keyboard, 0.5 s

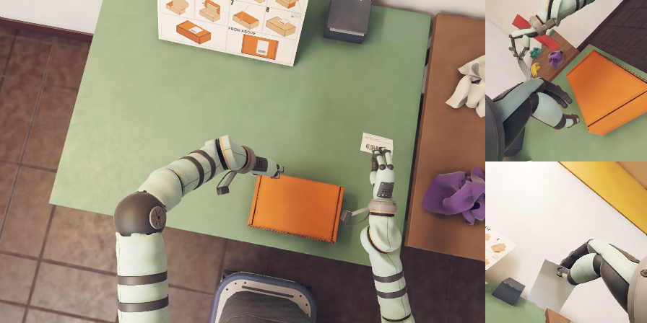R 316 1120 226, -4 49 87, 18 -86 48, 0, tips 13 36 103, 17 42 105, 4 44 104. L 56 1220 191, 5 100 0, -100 5 5, 24, tips 12 -21 105, 18 -57 105, 4 -58 106. Base. Camera 2160, 0 98 18, 100 0 0

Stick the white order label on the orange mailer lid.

R> a84 f41 s69 q5 L> d9 f12 e3 j2 x1
